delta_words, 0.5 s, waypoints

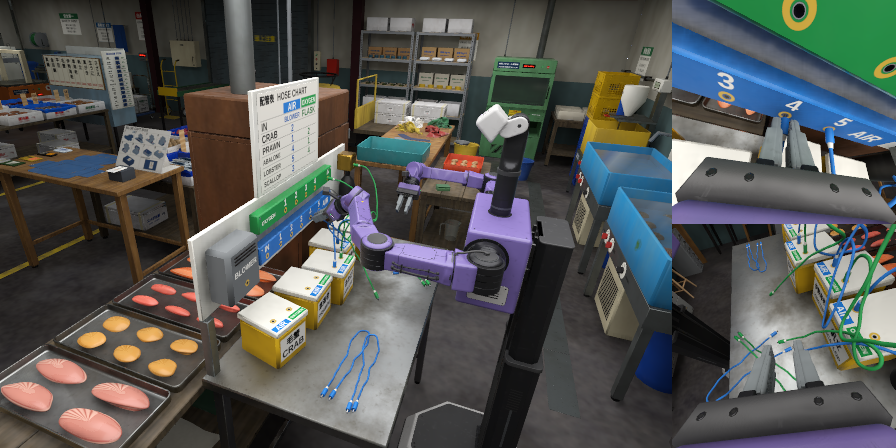R 308 701 1642, -35 64 -68, -89 -1 45, 28. L -55 657 1445, -70 56 44, 36 -26 90, 12. Base. Camera 929, 1 43 90, 100 -3 0

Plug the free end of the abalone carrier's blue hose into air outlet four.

R left 1 down 1 away 1 tipaway 0 L left 13 down 2 away 7 tipaway 0 close 11 B500500500
